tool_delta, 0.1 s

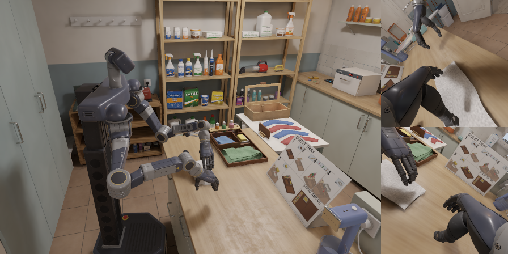R 81 834 998, -5 99 13, 95 0 30, 67, tips 15 6 125, 21 88 125, 4 88 125, -13 89 122, -28 90 109. L 85 870 1235, 0 100 -1, -15 1 99, 96, tips 15 18 120, 21 -112 121, 4 -113 122, -13 -113 118, -28 -110 99. Base. Camera 927, 0 45 90, 100 -1 0

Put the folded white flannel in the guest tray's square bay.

R500500500500500500501t500500500i500500500m500499500r500500500l500500500 L499500514500500499500t500500500i500500500m500500500r500500500l500500500 B500500500
